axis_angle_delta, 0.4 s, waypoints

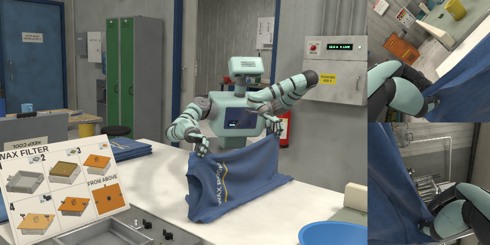R 805 -369 1023, 73 -26 -63, 66 48 57, 3, tips 13 33 103, 18 49 105, 3 48 105. L 442 67 1012, 13 11 -98, -76 -63 -17, 1, tips 14 -35 102, 18 -48 104, 4 -49 104. Base. Camera 2020 -615 1386, -97 15 -19, 15 99 3

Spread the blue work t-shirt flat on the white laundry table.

right position: -2.3 -1.7 -3.0; rotation: 0.50 0.83 0.24 0.3; gripper: 0.0; thumb: 0.2 1.2 -0.5; index: -0.1 -0.9 -0.3; middle: 0.0 -0.5 -0.2
left position: -1.7 -1.3 -2.5; rotation: 0.13 -0.52 0.85 0.6; gripper: 0.0; thumb: 0.1 -1.0 -0.4; index: 0.0 0.8 -0.3; middle: -0.1 0.2 0.0
base: 0.0 0.0 0.0
